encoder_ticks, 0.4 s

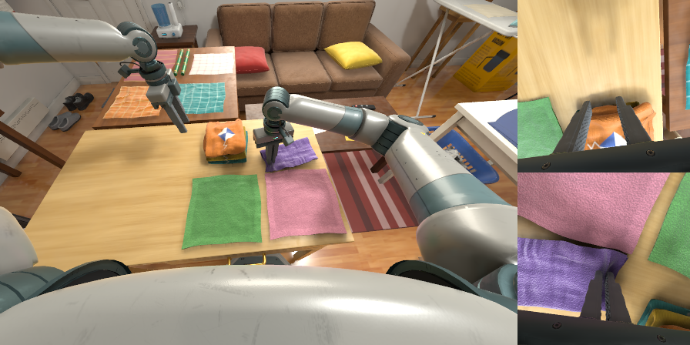R joints 68 22 -78 106 71 -99 64, 541 -47 779, 0 0 -100, -29 96 0, 7. L joints 110 46 -118 101 104 -71 -36, 616 278 897, 1 -7 -100, 100 7 0, 44. Torso joints 629. Base. Head 0 57. Camera 124 2 1340, 54 0 -84, 0 -100 0
2825,2302,1159,3259,2859,926,2773,7,3303,2567,704,3194,3232,1240,1633,44,629,0,0,2048,2049,2700

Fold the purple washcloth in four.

2823,2316,1171,3263,2870,935,2761,7,3303,2566,705,3194,3233,1239,1634,44,628,0,0,2048,2049,2699
